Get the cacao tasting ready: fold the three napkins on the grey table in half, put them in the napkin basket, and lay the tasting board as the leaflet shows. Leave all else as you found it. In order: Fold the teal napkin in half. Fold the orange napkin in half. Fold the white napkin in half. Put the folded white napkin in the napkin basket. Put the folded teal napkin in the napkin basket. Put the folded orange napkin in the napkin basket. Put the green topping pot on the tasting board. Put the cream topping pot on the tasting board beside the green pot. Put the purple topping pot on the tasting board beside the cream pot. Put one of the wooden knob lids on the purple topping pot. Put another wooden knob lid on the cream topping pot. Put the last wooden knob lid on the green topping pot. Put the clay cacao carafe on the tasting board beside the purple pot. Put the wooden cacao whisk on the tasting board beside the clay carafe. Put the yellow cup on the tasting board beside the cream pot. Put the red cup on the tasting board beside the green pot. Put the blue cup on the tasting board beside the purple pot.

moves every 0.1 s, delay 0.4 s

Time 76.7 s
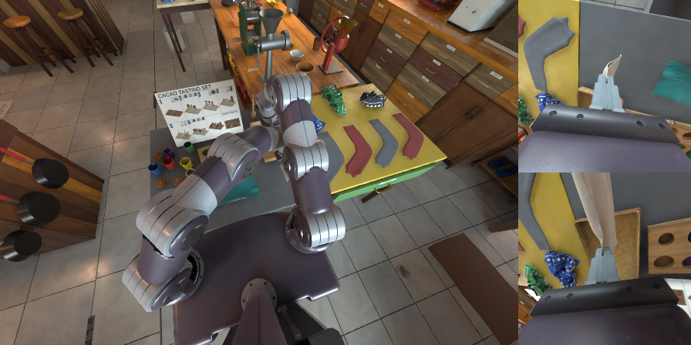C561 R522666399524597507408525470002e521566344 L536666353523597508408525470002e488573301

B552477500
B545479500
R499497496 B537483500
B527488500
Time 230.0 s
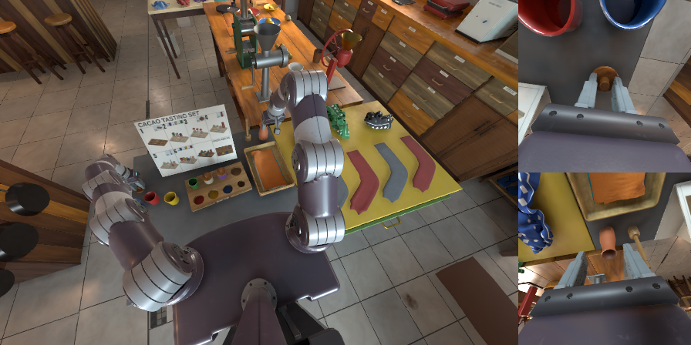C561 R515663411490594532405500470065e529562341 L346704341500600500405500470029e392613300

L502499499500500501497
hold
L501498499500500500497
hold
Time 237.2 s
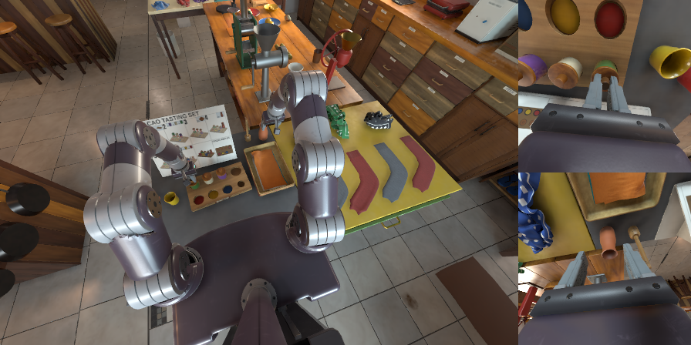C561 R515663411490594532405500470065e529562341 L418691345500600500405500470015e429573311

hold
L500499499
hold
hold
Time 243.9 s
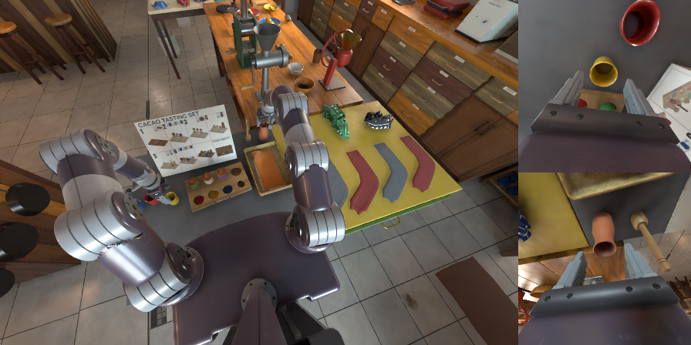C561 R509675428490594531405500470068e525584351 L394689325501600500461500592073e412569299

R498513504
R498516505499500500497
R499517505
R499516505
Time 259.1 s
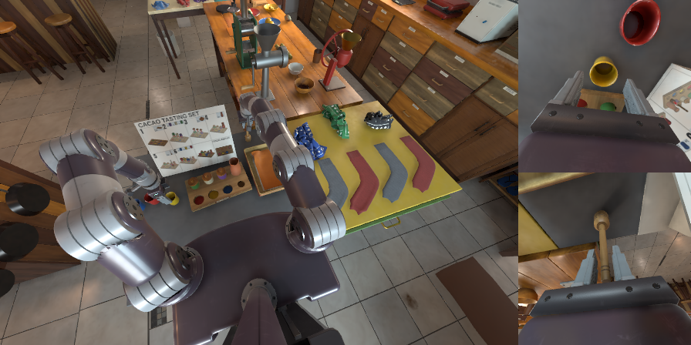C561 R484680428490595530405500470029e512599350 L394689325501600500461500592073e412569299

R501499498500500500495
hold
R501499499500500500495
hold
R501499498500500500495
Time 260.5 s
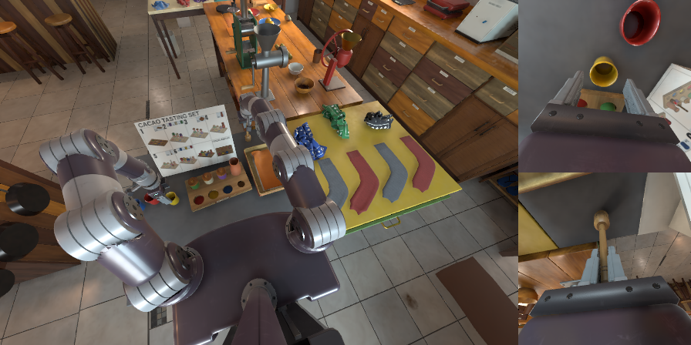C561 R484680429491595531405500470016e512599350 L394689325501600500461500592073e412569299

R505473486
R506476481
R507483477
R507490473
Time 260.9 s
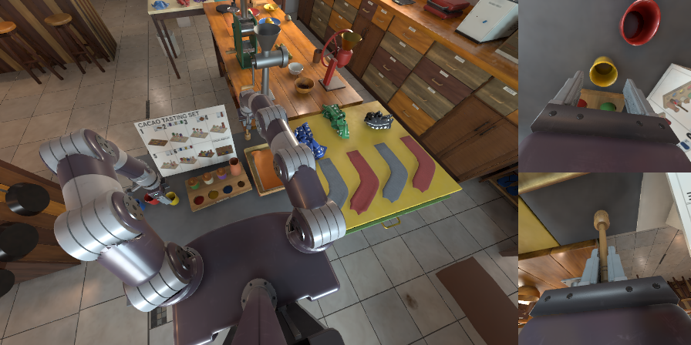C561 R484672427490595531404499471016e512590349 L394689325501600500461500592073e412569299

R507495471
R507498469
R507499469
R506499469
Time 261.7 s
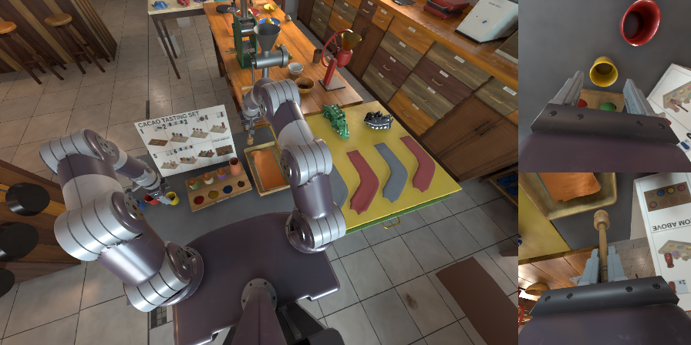C561 R489664407490594531404500471016e515565337 L394689325501600500461500592073e412569299

R507499470
R507499469
R507499469
R506499470
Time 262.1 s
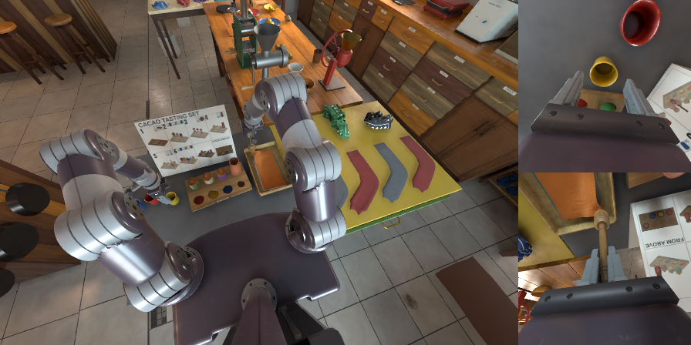C561 R492664394490594531404499471016e516558331 L394689325501600500461500592073e412569299

R504500470
R500500471
R493501472
R487501473
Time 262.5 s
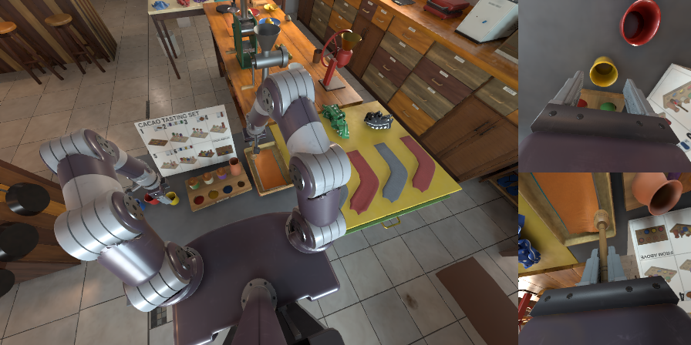C561 R495664380490595531404500470016e517552325 L394689325501600500461500592073e412569299

R484501473
R484501472
R485502472
R484502473
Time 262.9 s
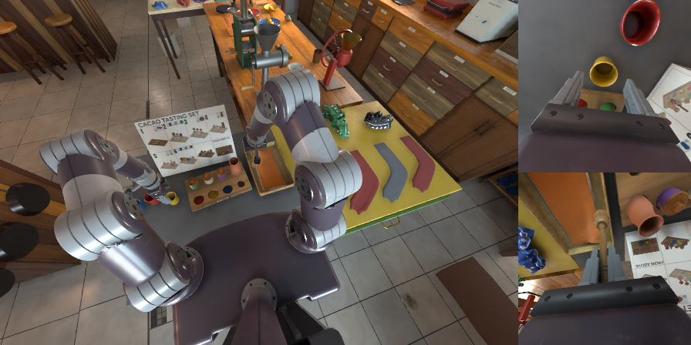C561 R493664370490595531404500471016e516551317 L394689325501600500461500592073e412569299

R483503474
R483505476
R485508481
R487510487
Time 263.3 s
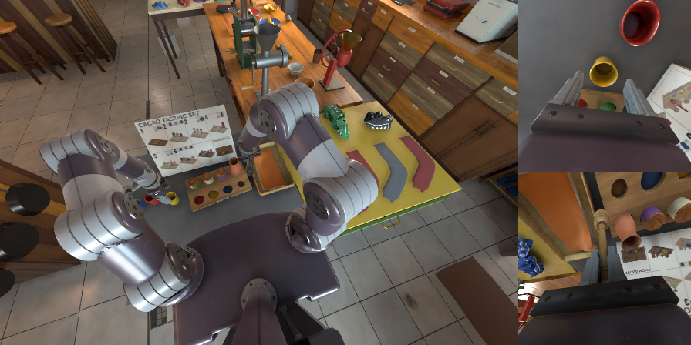C561 R486665358491594531404500471016e515553308 L394689326501600500461500592073e412569300

R493510492
R498509496
hold
R501501499
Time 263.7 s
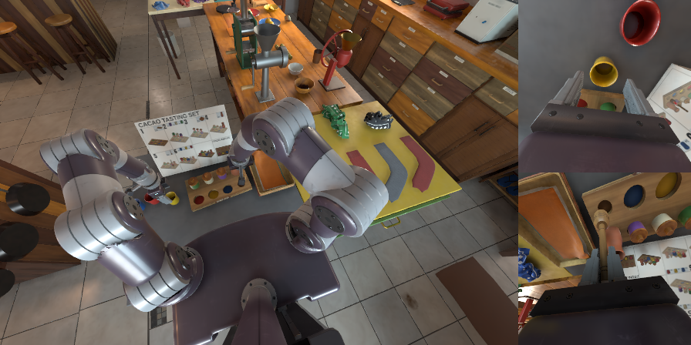C561 R480667351491595531404500471016e512556304 L394689326501600500461500592073e412569300

hold
hold
hold
R501500500
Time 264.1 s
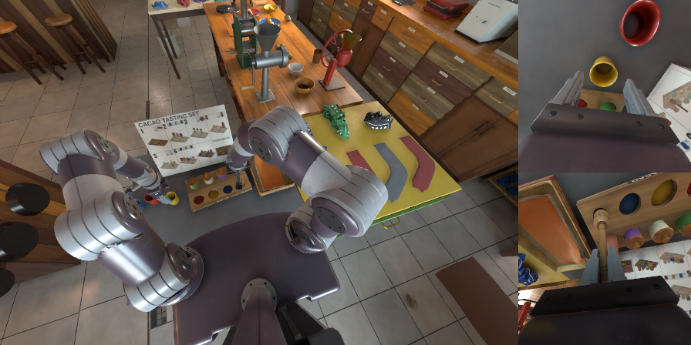C561 R478671349490595531404500471016e511558304 L394689326501600500461500592073e412569299

R501502501
R502503501
R502503501
R501502500
R501502499
R501503499
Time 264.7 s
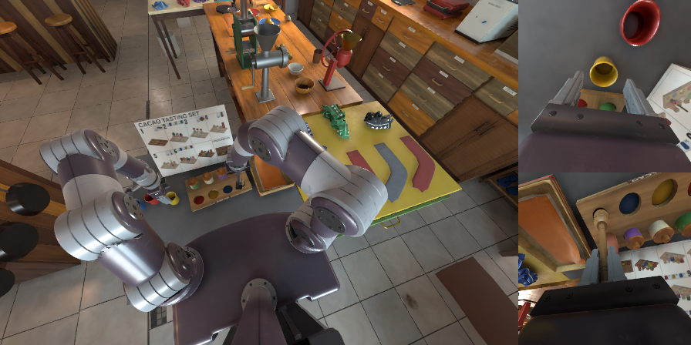C561 R478672350490595531404500471016e511559304 L394689326501600500461500592073e412569300

R501503499
R501503499
R501503500
R501503500
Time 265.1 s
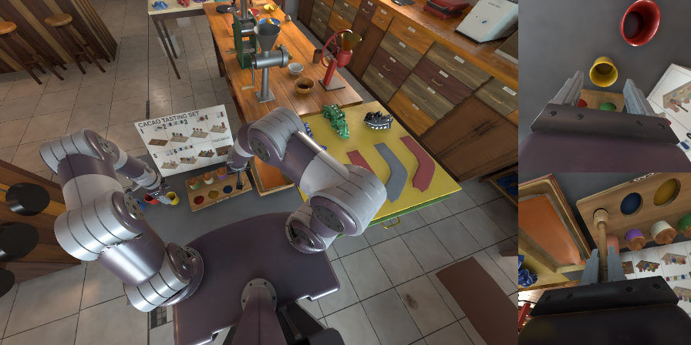C561 R479673350490595531404500471016e511560305 L394689326501600500461500592073e412569300

R501503499
R501503498
R501503499
R501503500
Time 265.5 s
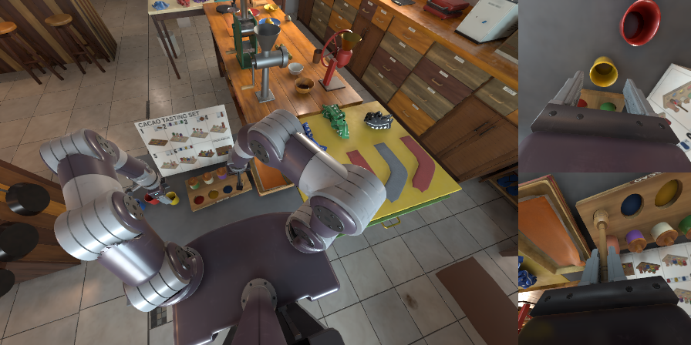C561 R479675350490595531404500471016e511562305 L394689326501600500461500592073e412569300

R501503499
R501499499
R502499499
hold
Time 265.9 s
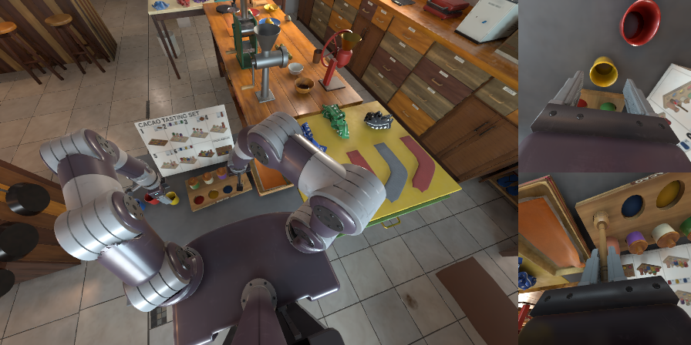C561 R478676350490595531404500471016e511563305 L394689326501600500461500592073e412569300

hold
hold
hold
R501499499500500500526
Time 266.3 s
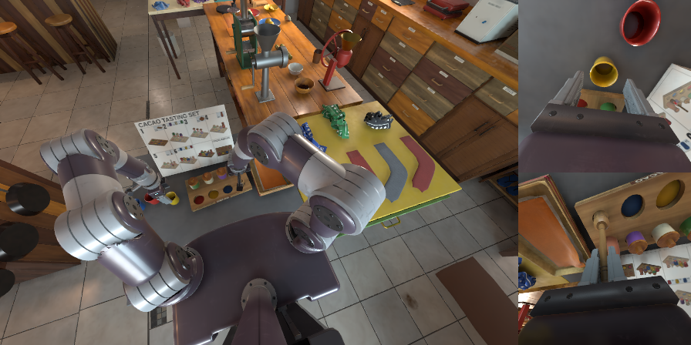C561 R479676350490595531404500471016e511563305 L394689326501600500461500592073e412569300

hold
hold
hold
hold
hold
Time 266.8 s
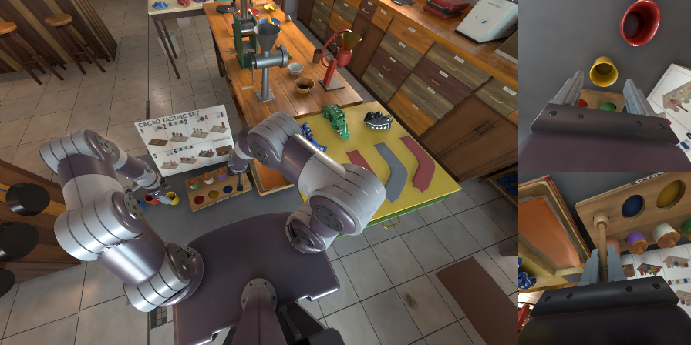C561 R479676350490595531404500471042e511563305 L394689326501600500461500592073e412569300

R501499499
R501493499
R501486499
R501479499
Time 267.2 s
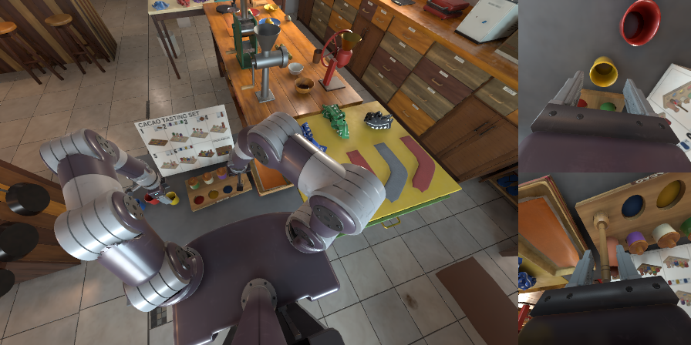C561 R479676350490595531404500471042e511563305 L394689326501600500461500592073e412569300

R502475498
R501473498
R501473498
R504474500
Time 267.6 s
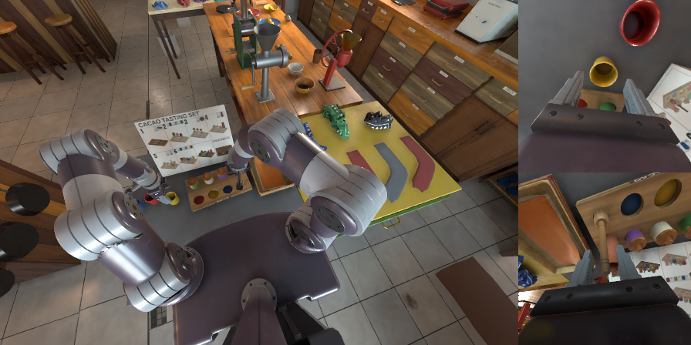C561 R479670350490595531404500471042e512559304 L394689326501600500461500592073e412569300

R508476501500500500505
R514480504
R519484506499500500503
R523491507498500499500
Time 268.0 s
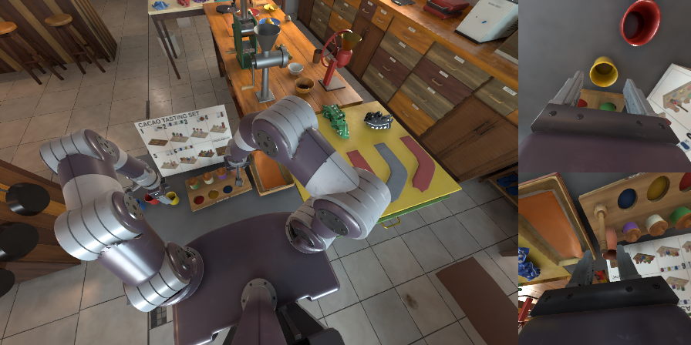C561 R479660349490595531404500470042e515550301 L394689326501600500461500592073e412569300

R526496508497500498500
R527499508496500498500
R527499508496500499505
R527499508497500499500
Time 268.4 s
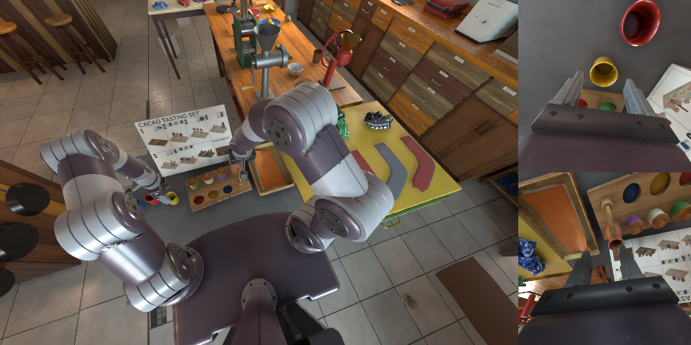C561 R486653352490595530405499470048e519544301 L394689326501600500461500592073e412569300

R527499508497500498500
R527499508497500498500
R528500507497500498504
R528500507497500498500
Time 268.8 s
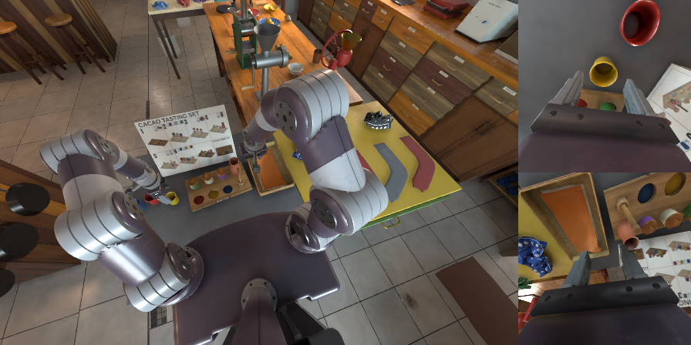C561 R497653355491597524405499470053e523542305 L394689326501600500461500592073e412569299

R527499508496500498500
R524499507497500498500
R521500506497500498503
R516499504
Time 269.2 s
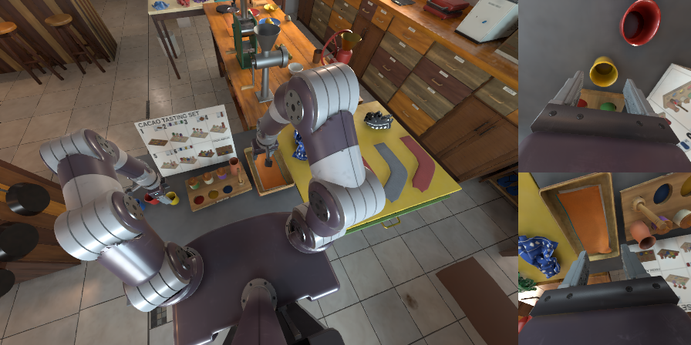C561 R510653359493598518405499470057e527541308 L394689326501600500461500592073e412569299

R512499502499500499500
R506499501
hold
hold
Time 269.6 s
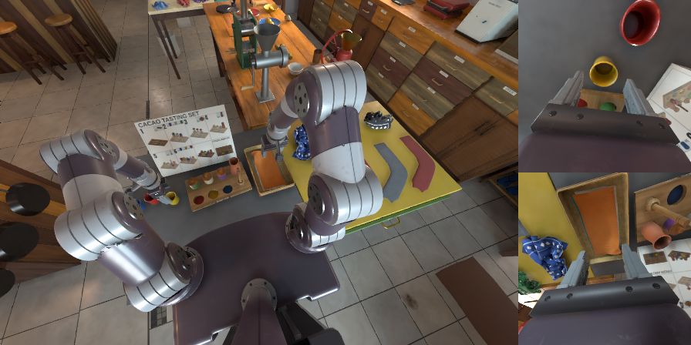C561 R517653362495599515405500470060e530542311 L394689325501600500461500592073e412569299

R501499499
hold
L500503499
L500508498500500500497
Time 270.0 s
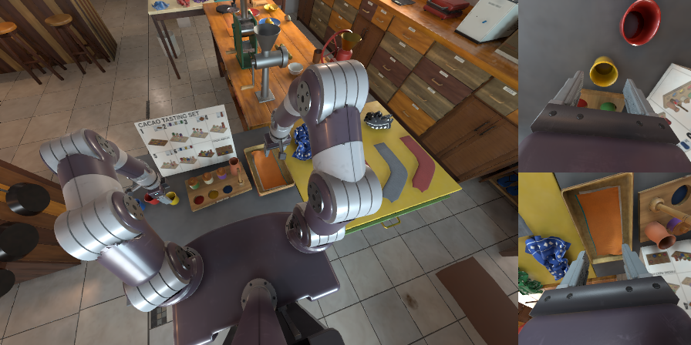C561 R518653362496599514405500469060e531542311 L394689325501600500461500592073e412569299

L500514497
L500517497500500501497
L500518498500500501497
L501517499500500501497
L501513499
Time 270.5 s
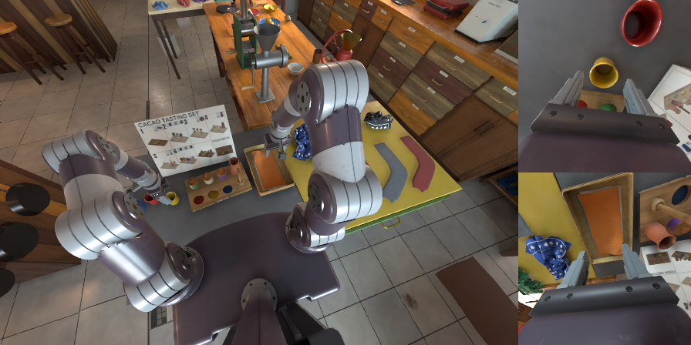C561 R518653362496599514405500470060e531542311 L394691325501600500461500592070e411572300

L501507500
L500502500
hold
hold
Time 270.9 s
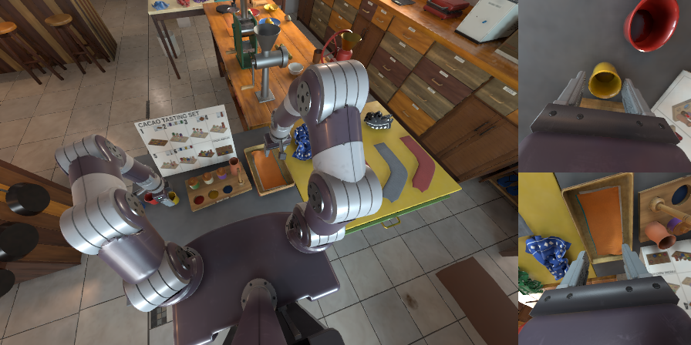C561 R518653362496599514405500470060e531542311 L394699325500600499461501592066e410578303

L501499499
hold
hold
hold
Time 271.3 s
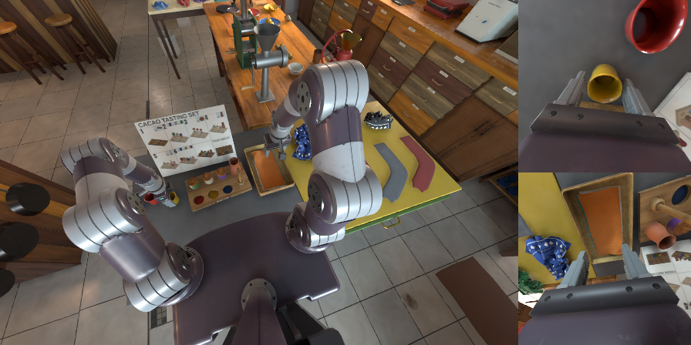C561 R518653362496599514405500470060e531542311 L394701325500600500461500592066e410579303

L501499499
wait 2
L501499499500500500495
hold
L501500499501500500495
hold
L500499499500500500495
hold
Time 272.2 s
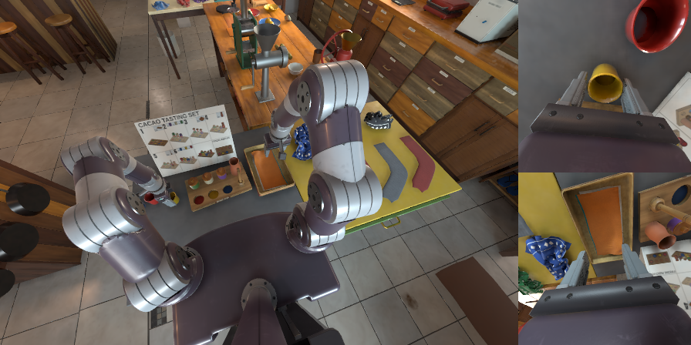C561 R518653362496599514405500470060e531542311 L394701325500600500461500592061e410579303

hold
hold
L501499499500500500495
hold
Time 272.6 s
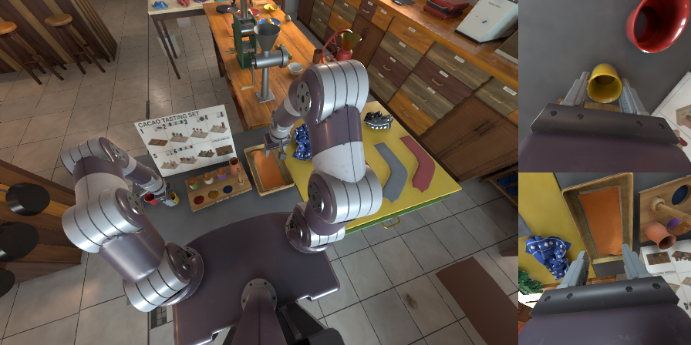C561 R518653362496599514405500470060e531542311 L394701325500600500461500592054e410579303

hold
L500492500
L501485500
L502478499
L504475499
L510476500
L517480502
L523487502
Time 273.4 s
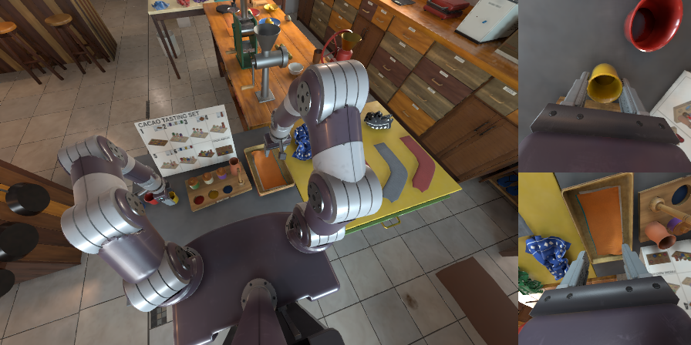C561 R518653362496599514405500470060e531542311 L394697325500600500461500592054e411574301

L526493501500499499500
L528497501
L529499501
L529499501
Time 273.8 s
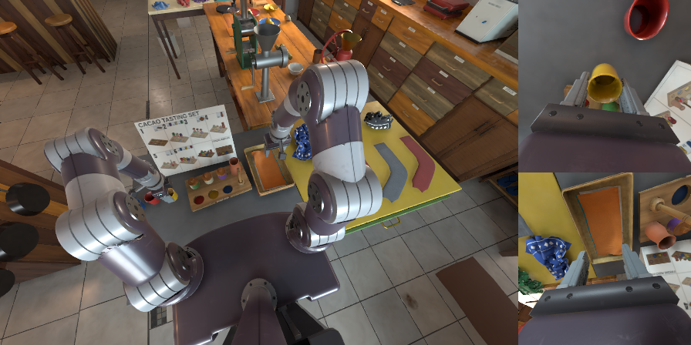C561 R518653362496599514405500470060e531542312 L399688326499600500461500592054e417567300

L530499500
L529499501
L529499502
L529499503
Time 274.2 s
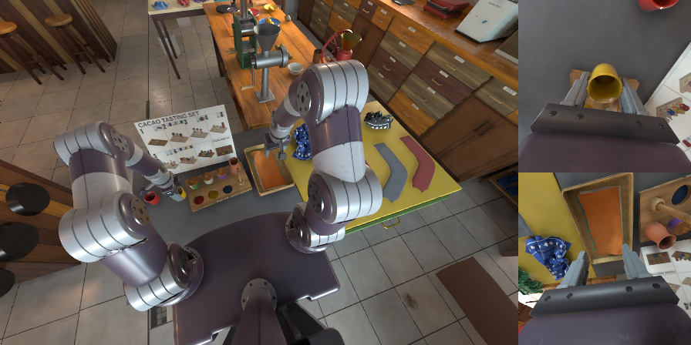C561 R518653362496599514405500470060e531542311 L412687326500600500460500592054e424565302

L528499505
L528499506
L528499507
L528500506
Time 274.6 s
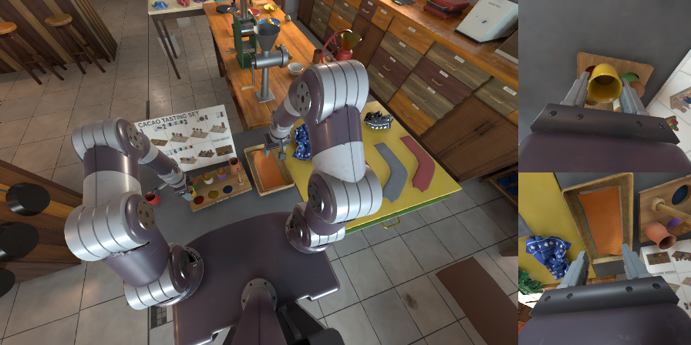C561 R518653362496599514405500470060e531542311 L425687328500600500460500592054e432564304

L527501506
L522505505
L517508503
L510509501
